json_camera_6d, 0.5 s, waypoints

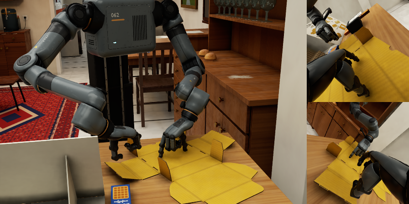R -81 175 1144, 22 88 41, 80 -41 44, 30, tips 17 15 108, 27 78 109, 6 44 75, -13 40 67. L 76 189 1292, 2 96 29, 84 -17 52, 62, tips 17 8 123, 28 -98 126, 6 -44 75, -13 -40 67. Base. Camera 589, -3 -95 -30
{"right": {"position": [-0.081, 0.175, 1.144], "rotation": [-0.554, -0.233, 0.799, 0.802, -0.405, 0.438], "gripper": 0.030, "thumb": [0.017, 0.015, 0.108], "index": [0.027, 0.078, 0.109], "middle": [0.006, 0.044, 0.075], "ring": [-0.013, 0.040, 0.067]}, "left": {"position": [0.076, 0.189, 1.292], "rotation": [-0.543, -0.231, 0.807, 0.839, -0.169, 0.517], "gripper": 0.062, "thumb": [0.017, 0.008, 0.123], "index": [0.028, -0.098, 0.126], "middle": [0.006, -0.044, 0.075], "ring": [-0.013, -0.040, 0.067]}, "base": [0.000, 0.000, 0.000]}

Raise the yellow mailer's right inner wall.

{"right": {"position": [-0.127, 0.219, 1.149], "rotation": [-0.555, -0.238, 0.797, 0.802, -0.407, 0.437], "gripper": 0.030, "thumb": [0.017, 0.015, 0.108], "index": [0.026, 0.078, 0.109], "middle": [0.006, 0.044, 0.075], "ring": [-0.013, 0.040, 0.067]}, "left": {"position": [0.080, 0.198, 1.297], "rotation": [-0.544, -0.233, 0.806, 0.838, -0.190, 0.511], "gripper": 0.048, "thumb": [0.018, 0.005, 0.123], "index": [0.027, -0.087, 0.128], "middle": [0.006, -0.044, 0.075], "ring": [-0.013, -0.040, 0.067]}, "base": [0.000, 0.000, 0.000]}
